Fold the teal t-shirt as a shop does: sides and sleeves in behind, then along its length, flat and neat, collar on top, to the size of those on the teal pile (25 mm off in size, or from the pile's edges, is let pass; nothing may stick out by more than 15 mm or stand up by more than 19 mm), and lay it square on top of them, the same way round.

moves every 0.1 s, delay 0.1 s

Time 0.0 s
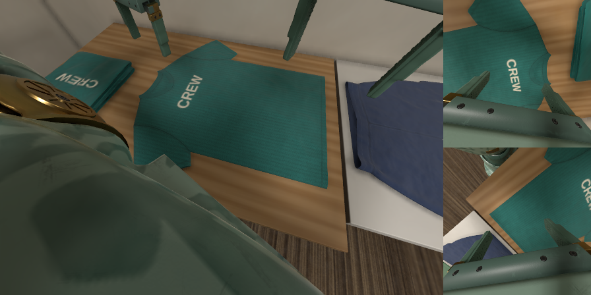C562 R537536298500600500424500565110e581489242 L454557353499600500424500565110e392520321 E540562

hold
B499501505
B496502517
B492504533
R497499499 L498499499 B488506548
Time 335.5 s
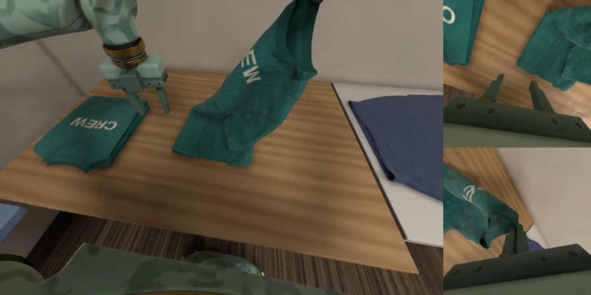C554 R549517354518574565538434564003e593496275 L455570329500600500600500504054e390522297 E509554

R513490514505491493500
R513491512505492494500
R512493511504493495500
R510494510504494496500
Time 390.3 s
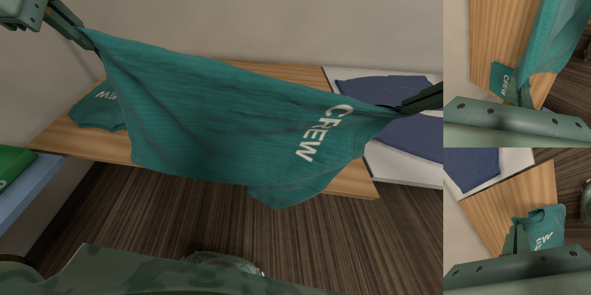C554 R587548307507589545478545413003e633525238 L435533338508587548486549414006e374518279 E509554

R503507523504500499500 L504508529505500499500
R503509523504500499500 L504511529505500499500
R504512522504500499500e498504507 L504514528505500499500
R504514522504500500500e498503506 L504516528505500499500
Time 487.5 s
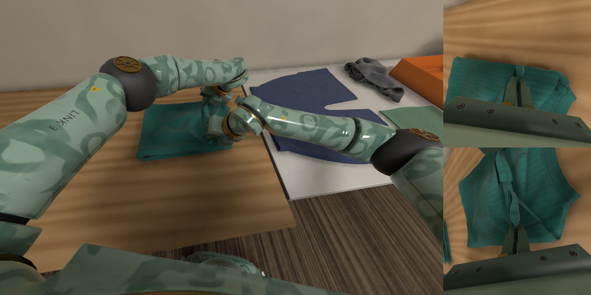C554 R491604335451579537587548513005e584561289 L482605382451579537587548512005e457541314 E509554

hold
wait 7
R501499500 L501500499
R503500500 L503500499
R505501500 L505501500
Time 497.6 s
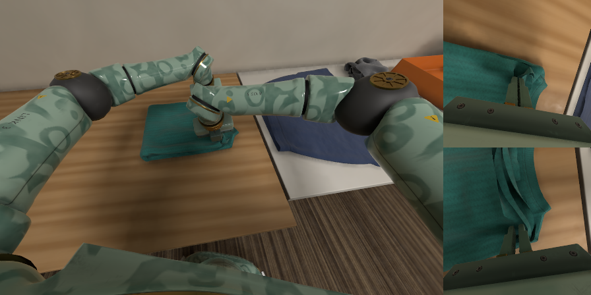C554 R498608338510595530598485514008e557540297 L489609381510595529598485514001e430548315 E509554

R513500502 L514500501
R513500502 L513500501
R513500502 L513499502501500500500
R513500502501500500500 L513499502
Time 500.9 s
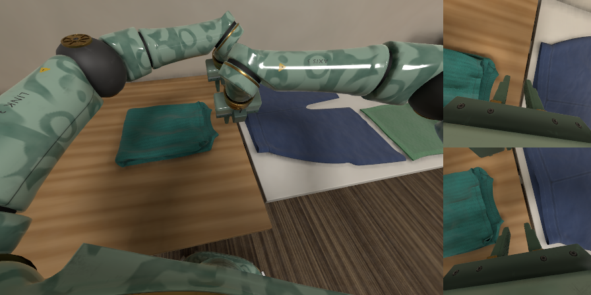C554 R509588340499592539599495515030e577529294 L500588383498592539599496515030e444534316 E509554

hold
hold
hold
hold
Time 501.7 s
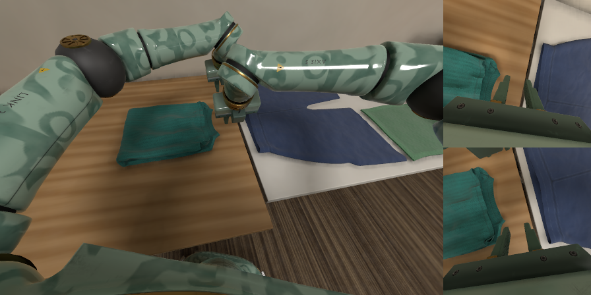C554 R509588340499592539599495512030e576529295 L500589383498592539598495517030e444534316 E509554

R493502497498511502500 L491502499497489497500
R492502496498513503503 L490503499497487497500
R491503496498515503500 L489504500496485496503
R490504496498516503500 L488504499496484496505
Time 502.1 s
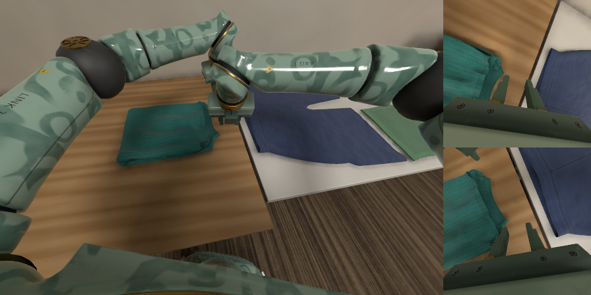C554 R506589339502593536600499496037e573531296 L497590383496594534594492533033e444535316 E509554

R489505496498516504500 L487504499496484495500
R489505496497516504504 L487504499495483495500
R490504496497516504500 L488504500495483496500
R490504495498516504500 L488504500496483496504
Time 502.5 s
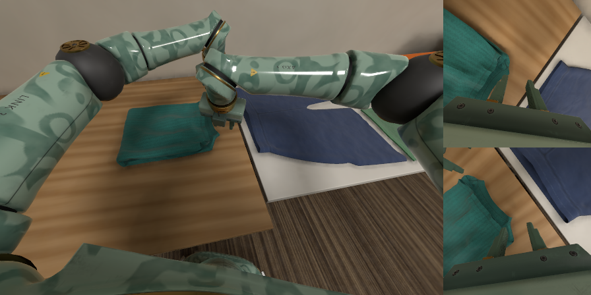C554 R502591338505595532596504473041e567533297 L491592383496596527582488556038e443536316 E509554

R489504495498516503500 L488504499496483495500
R489504495497516503505 L488504499496483495503
R489504496497516504500 L488504499495484496500
R490504496498517504500 L488504499495484496500
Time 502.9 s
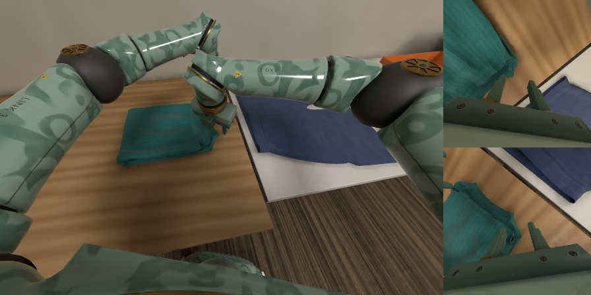C554 R497593336508596527586507450046e561536297 L486594383496598520564487575045e442538316 E509554

R489504495498516504500 L488504500496483496500
R488504495498516504504 L487504500496483495504
R489504496497516503500 L489503500496483495500
R489504496497516503500 L489503500495483496500
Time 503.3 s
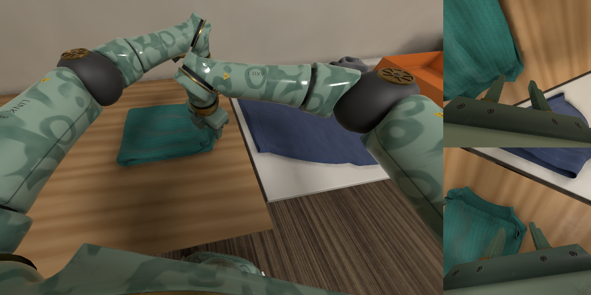C554 R492595334508597522571510430050e555539297 L481596383499599512543489590049e440539316 E509554

R489504496498516504500 L489504499495484496500
R489504495498516504505 L489504499496484495505
R489504495497516504500 L488503500496484495500
R489504496497516504500 L488503500496483496500
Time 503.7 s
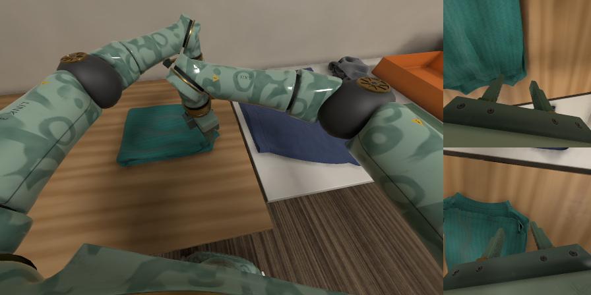C554 R488597333507598516551510415055e550542297 L476598383503600506518494598054e439541316 E509554

R490504496498515503500 L490503500496484496500
R490503496498514503503 L491503500496486496503
R492503497498511503500 L492503500497489497500
R494503497499509502500 L494502499498491498500
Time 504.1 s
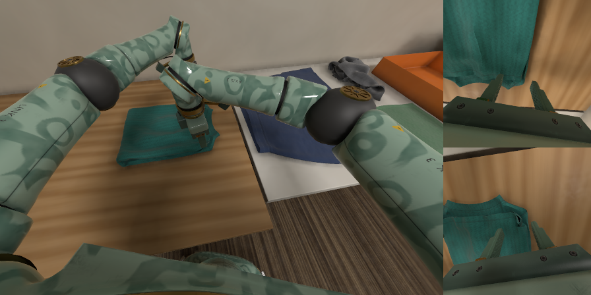C554 R483599331505599511530509405058e546545296 L471599383509600501495499600057e437542316 E509554

R495501498499507501500 L495501499498492498500
R496500498499505501500 L496500500498495498500
R498500499500503501500 L498500500499497499500
hold
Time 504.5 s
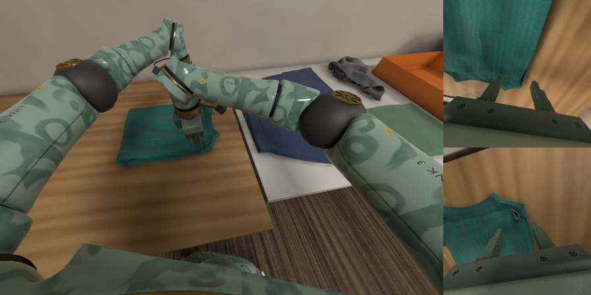C554 R481600331504600508519507402058e544546296 L469600383512599499483503599057e436543316 E509554

L500499499
hold
hold
R500502499 L500502500
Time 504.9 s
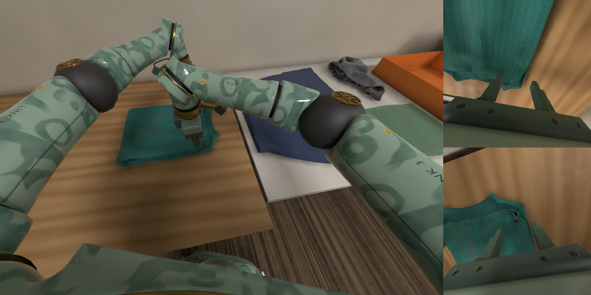C554 R481600331504600509518508402058e544546296 L469600383512599499482503598057e436543316 E509554

R499506499 L500506499
R499509499 L500510499
R498511499 L499512499
R498512499 L500512499
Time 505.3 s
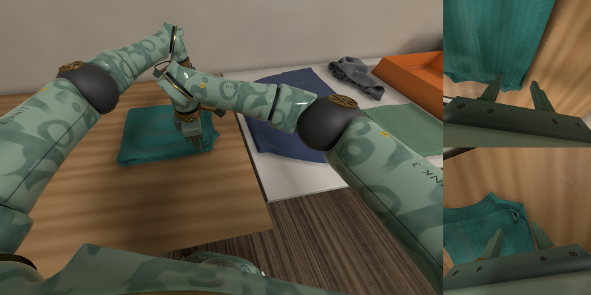C554 R480603330504600509518508402058e544548296 L469603383512599499482503598057e436544316 E509554

R498512499 L500512499501501500500
R498512499 L500513499
R499512500e498503499 L499513499
R499510500 L500510499
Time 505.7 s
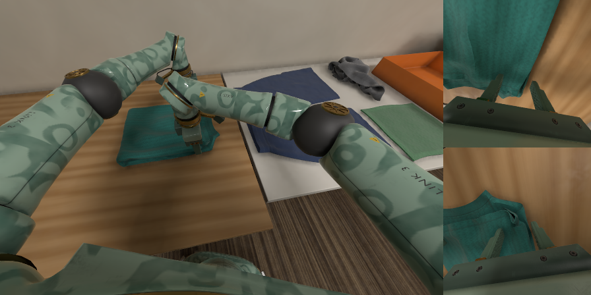C554 R479608330504600509518508402058e542551295 L469609383512599500483503599057e436548316 E509554

R499507499 L500507499
L500504499
hold
L499501500
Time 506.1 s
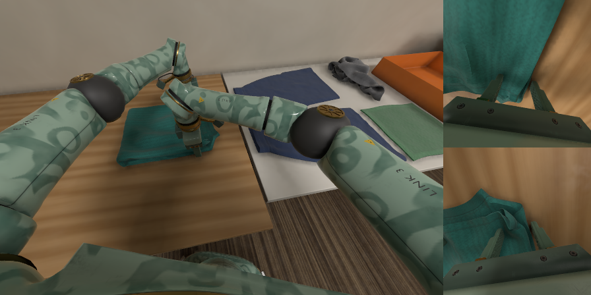C554 R479612330504600509518508402058e542552295 L469612383512599500483503599057e437549316 E509554

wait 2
R500501500 L500501500
R500502500 L500502500
hold
R500502499 L499503500
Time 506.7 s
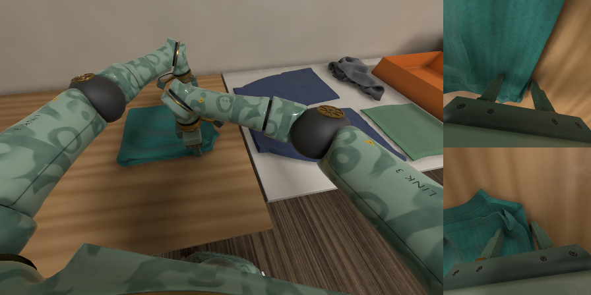C554 R479612331504600509518508402058e542552295 L469612383512599499483503599057e437549316 E509554

hold
R500502500499500500494 L500502500500500500495
R500502501 L500503499
R500502503500500500492 L500503497500500500492
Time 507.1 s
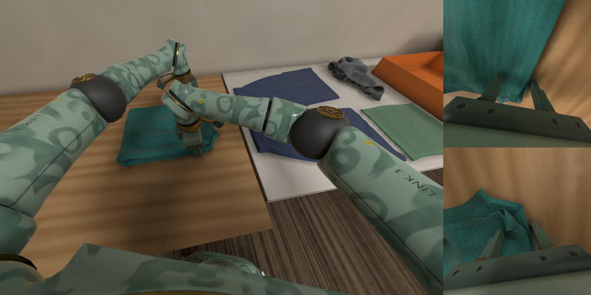C554 R479612331503600509518508402058e542552295 L469612383513599499483503598054e437549316 E509554

R500502503500500500494 L500503497
R499502503499500500492 L500503497501500501494
R499503503 L500503496
R499503503499500499492 L500503497500500500494
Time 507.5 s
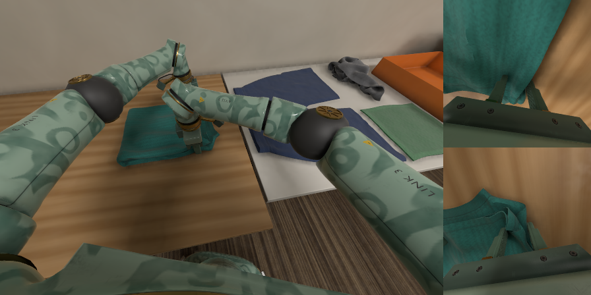C554 R479612332503600509518509402042e541552295 L469612382512599499483503598040e435550316 E509554

R500502504 L500503497500500500500
R500503503499500500494 L500503497501500500494
R500503504500500500500 L501503496
R499503503500500499493 L500503496500500500494
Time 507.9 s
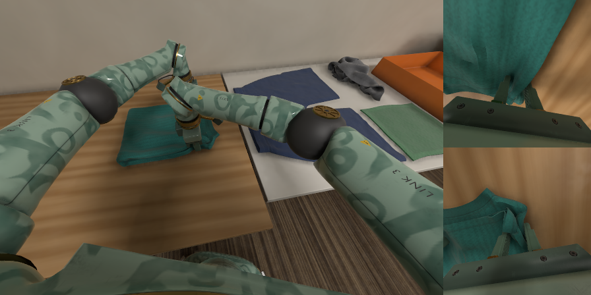C554 R479612333503600509518508402029e540552294 L469612380512599500483503599028e432550315 E509554

R500503504 L501503496
R500503504499500500493 L501504497500500500493
R500503504 L501504496
R499503504500500500493 L500503496499500500493
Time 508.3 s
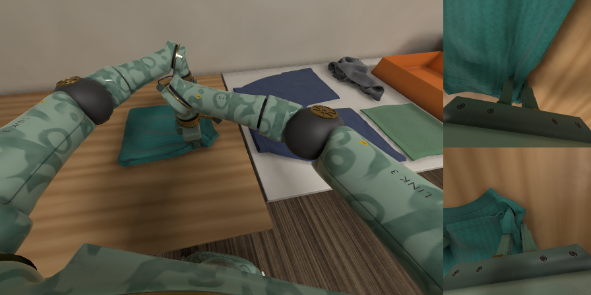C554 R478612335503600509518508402017e538552294 L469612379512599500483502599017e430551315 E509554

R499503504 L500504495
R499503504500500500495 L500504496500500500495
R500502504 L501503496
R500503503500500499497 L501504496
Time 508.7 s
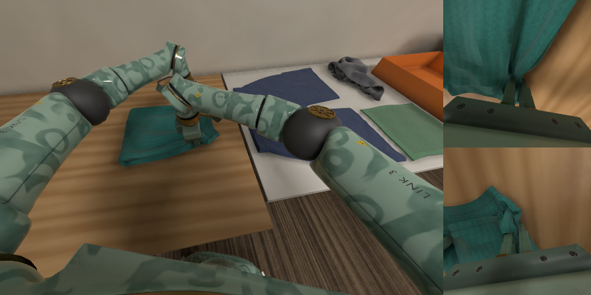C554 R478612336503600509518508402008e537551294 L469612378512599500483502599009e427551315 E509554

R500503502
R500502501500500500497 L500504498499500500497
L500504499499500500497
L500503499499500500497
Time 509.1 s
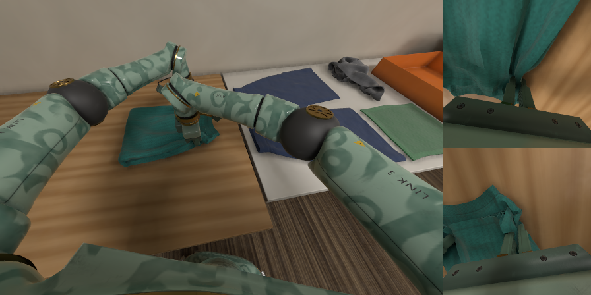C554 R478612337504600509518508402008e537551294 L470612377513599500483502598008e427551315 E509554

L500503499499500500497
L500504499500500500497
hold
L500503499500500500497
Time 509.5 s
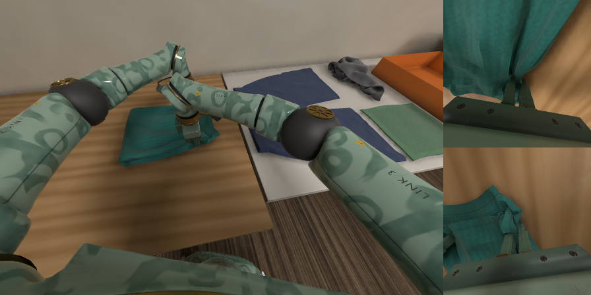C554 R478612337503600509518508402008e537551294 L470612377513599500483502598008e427551315 E509554

hold
hold
R500499501500500499500 L499500499499500500500
R500495501501500498500 L499495498
R499489500502500498500 L499488498498500500497
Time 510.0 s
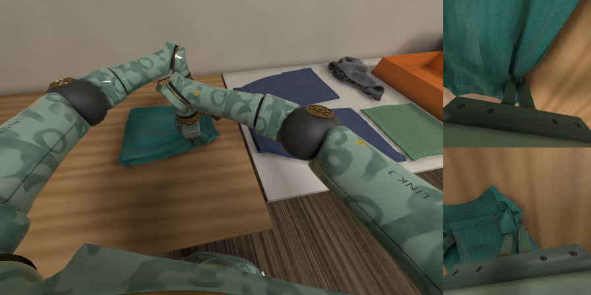C554 R478611337504600509519508402008e536551293 L470612377512599499483503598008e427551314 E509554

R498483499503499497500 L499482498498499500500
R498479498503499497500 L499477498
R498478497503499497500 L497476497499499500500
R498477497504497497500 L497476497498498499500
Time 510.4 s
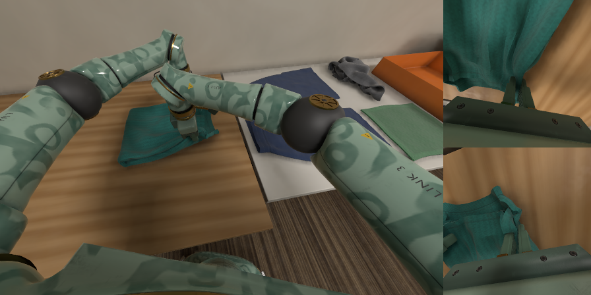C554 R477604336508599513520511403008e535546294 L469604376512599498482505598008e426547315 E509554

R498477497506496497500 L497476496498497497500
R498477497507496498500 L496476496498497496500
R498477496507496498500 L495476495498498496500
R498477496506495498500 L494476495498498496500
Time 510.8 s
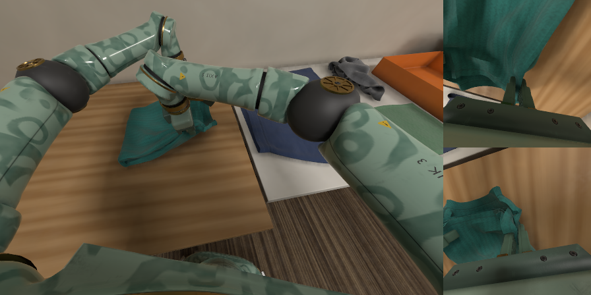C554 R476594335511597522526518405008e536539294 L468594375517598495478508597008e422542315 E509554

R498477495506495498500 L493477494499497496500
R497477495507496499500 L492478493499497496500
R497477495507496499500 L492477493498497496500
R498479494506496498500 L491479493498497496500
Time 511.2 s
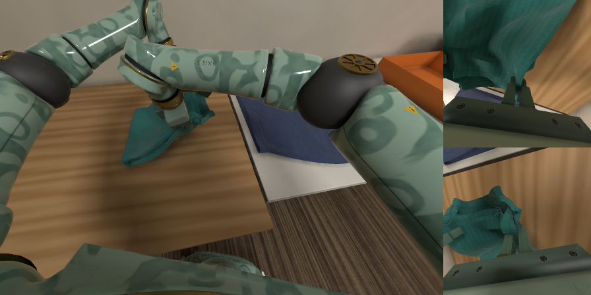C554 R475584333511594532532527409008e537533295 L464584372523597495475511596008e416539313 E509554

R498481494505496498500 L492481493498498497500
R498485496504496499500 L493486493499499498500
R500490497503498500500 L495490496499499499500
R500495498 L498495498499499499500
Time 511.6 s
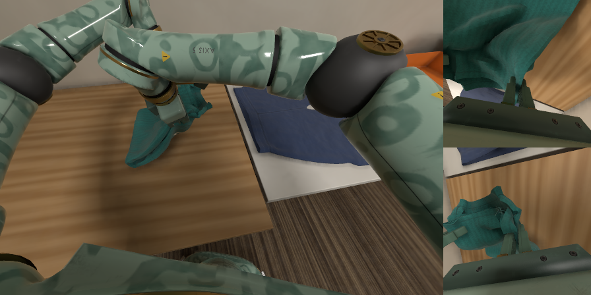C554 R474577332511591539538532413008e538527294 L461577370527596493472514595008e411536312 E509554

L500498499
R500499499500499499500
hold
hold
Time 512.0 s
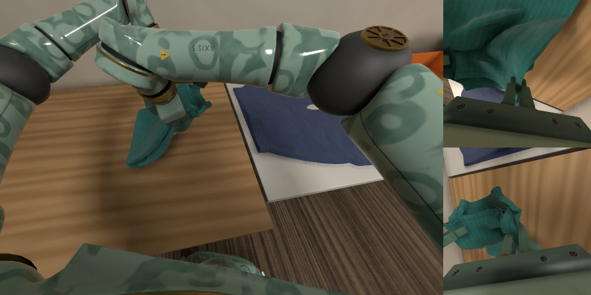C554 R474576331512591540538533414008e538526294 L461577370528596493472515595008e410535311 E509554

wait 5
R498496498501500501500 L499494499501500500500
R497491497502500500500 L498490498501499499500
R496488496502499499500 L496487497501499498500
R496489496502499499500 L495488497501500498500
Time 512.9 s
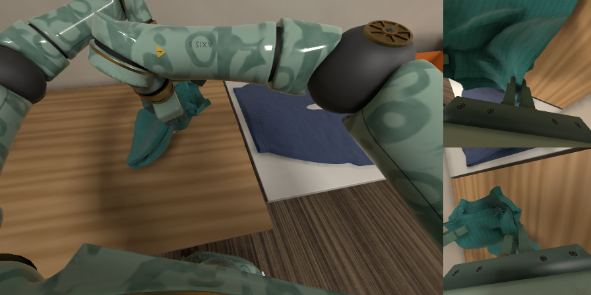C554 R473574331512590541538534414008e538525294 L460574369529596494471515595008e409535311 E509554

R496487497503499499500 L495487497500500498500
R495485497503499498500 L495485496500500497500
R495483495504499497500 L494482495500500496500
R494481495504498497500 L493481494500499496500
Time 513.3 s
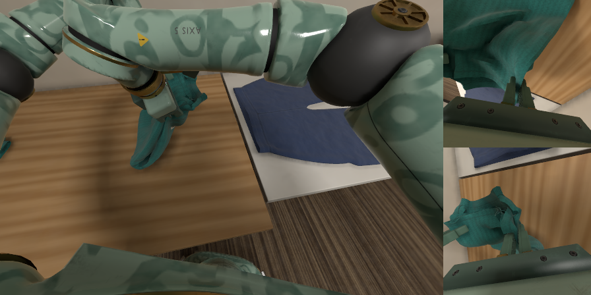C554 R471568330513589545540536416008e535521292 L458568368533594495472515595008e406533309 E509554

R495479495505497497500 L493479494500499496500
R495478495505497497500 L493478494500499495500
R496478495506497497500 L493477494500499495500
R497477495506496497500 L493477494499499494500
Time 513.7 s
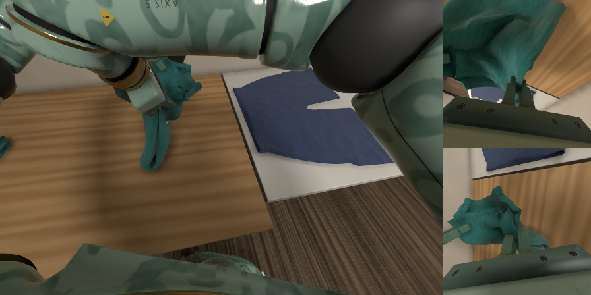C554 R469559328515584551545540420008e532514289 L455559366539592495472517594008e402530307 E509554

R498478495506495497500e499479491 L495477494499499494500
R499478496506495496500e499479490 L495478494499498494500
R500479496506495496500e500485493 L496478493499498494500
R500480495506495497500e502487494 L496480494499499494500
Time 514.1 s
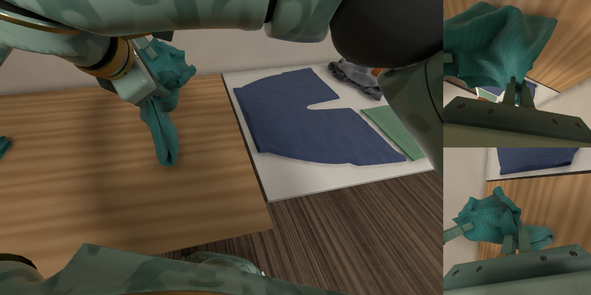C554 R468550326516579560553544427008e531506286 L452550364547588495471520594008e399528305 E509554

R501480497507494497500 L497481494499499493500
R502482497507494497500 L497481494499498493500
R503483496507494497500 L497482494499498494500
R504483496506493497500 L498483493499498494500
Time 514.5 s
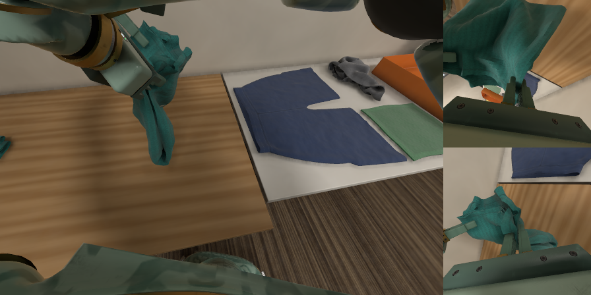C554 R469542325514572568561548437008e532500283 L451542362556583495471524593008e396527303 E509554

R507483497506491497500 L500484493499497493500
R509484498507489497500 L501484493499496493500
R512483499507487497500 L501483492499496493500
R514483499507486498500 L502483491499496493500
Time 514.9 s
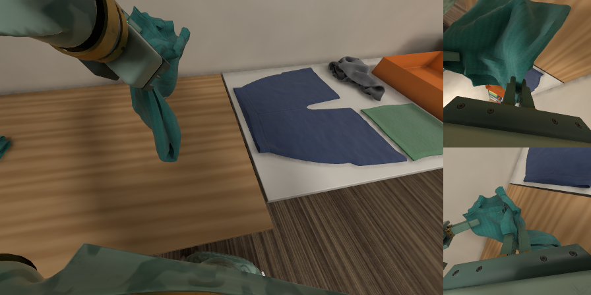C554 R472535324507564576571551451008e538495282 L451535359564577497470528591008e393527301 E509554

R515485500507485498500 L503485491499495492497
R516486502506485498500 L504486491499494492500
R517487503506484498500 L504487491499494492500
R518488503507483498500 L505489492500495493500
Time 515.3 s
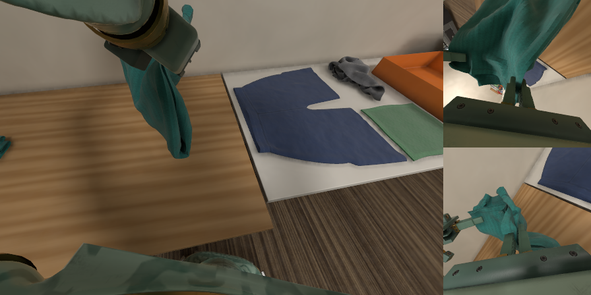C554 R478529324491557582581552473008e553493283 L452529356572569502466533588008e390530299 E509554

R517490504507483498500 L506491493500496493500
R517493505506485498500 L506493494501496492500
R516495506506485498500 L506495495502496492500
R515496506507486498500 L507497495502497493500
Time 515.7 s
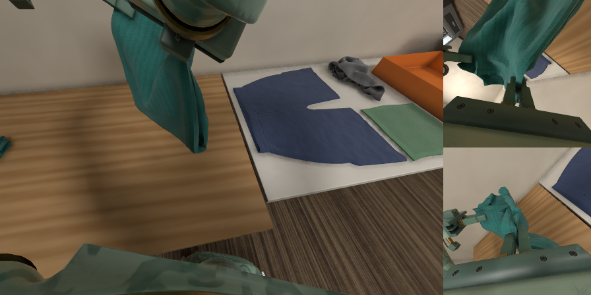C554 R486526326473550582586550498008e570497285 L455526353579561508464536586008e386534296 E509554

R516497506507486499500 L509497496502498493500
R517498507506486498500 L509498496502498493500
R518498508506486498500 L510498497503498493500
R518498508507487498500 L511498497503498494500
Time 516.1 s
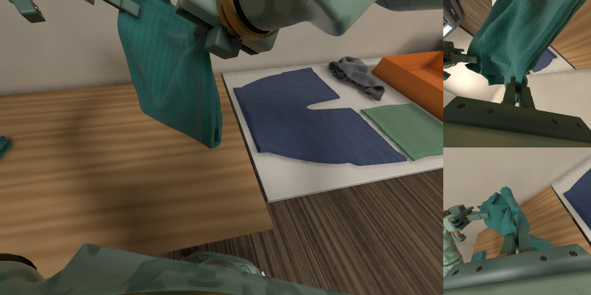C554 R493525329457543579586547521008e586505284 L458525351584552513465537586008e384539294 E509554

R519498508507487498500 L513498496504499494500
R519498508506486498500 L514498496504499494500
R519498508506487498500 L514499497504499495500
R519498508506488498500 L514499497504500495500
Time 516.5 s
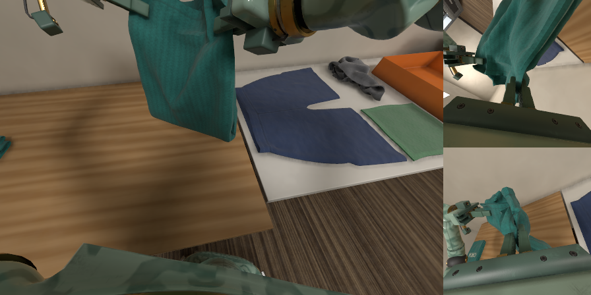C554 R501524333443538573581541542008e600514281 L464524350588544517466534588008e383543293 E509554

R517499506506489498500 L513499497504500496500
R516499506505490498500 L512499498504500497500
R514498506505491499500 L511499498504500497500
R513499505504492499500 L510499498503500497500
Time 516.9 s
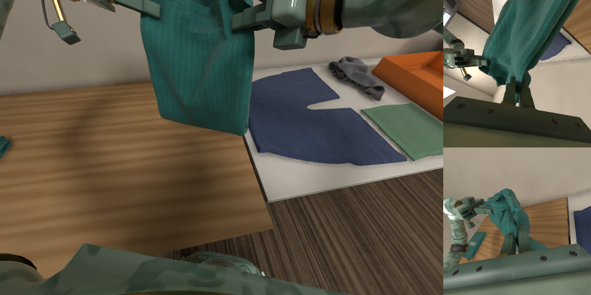C554 R508524336434534566575535557008e609521276 L469524350590538520468531590008e384546293 E509554

R511499504503494499500 L509499498502500498500
R509499503503495499500 L508499498502500499500
R507499503503496499500 L507499499502500499500
R506499502502497499500 L505499499502500499500e503504502
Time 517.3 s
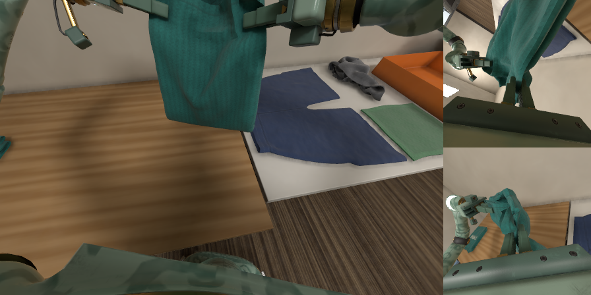C554 R513524338428532562570531565007e614524272 L473524349591535521468528591008e385548294 E509554

Le503505502
hold
hold
R500499499
